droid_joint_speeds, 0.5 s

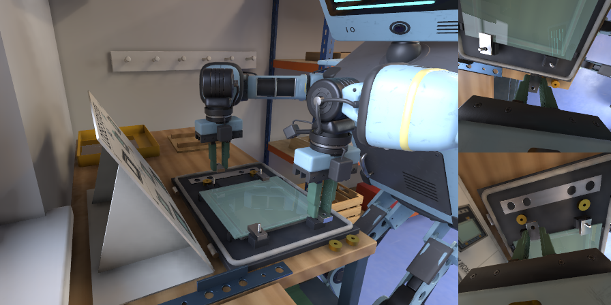R joints 121 36 -79 98 -90 100 -27, 534 -171 79, -1 0 -100, -100 1 1, 21. L joints 135 33 -95 115 99 -87 -9, 448 110 82, 1 0 -100, -100 1 -1, 21. Torso joints 310. Base. Camera 812 467 372, -41 -84 -35, -90 43 1

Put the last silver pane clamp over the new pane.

[0.09, -0.16, -0.02, -0.27, 0.03, 0.04, -0.10, 1.00, 0.04, -0.25, 0.07, 0.01, 0.08, -0.01, 0.26, 1.00, 0.008, 0.000, 0.000, 0.000]
